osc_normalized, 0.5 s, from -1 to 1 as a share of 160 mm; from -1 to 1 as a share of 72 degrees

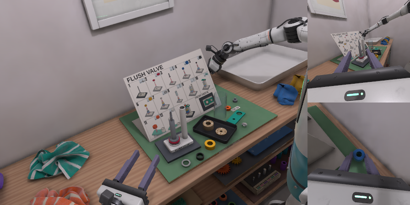R 648 -500 56, 66 18 -73, 26 -96 -1, 46. L 503 191 176, 15 -99 0, -99 -15 0, 60. Base. Camera 162 523 682, 53 -65 -55, -83 -54 -15

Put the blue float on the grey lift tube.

[0.126, -0.016, 0.702, -0.001, -0.002, 0.074, 0.33, 0.000, 0.000, 0.000, 0.000, 0.000, 0.000, 0.06, 0.000, 0.000, 0.000]
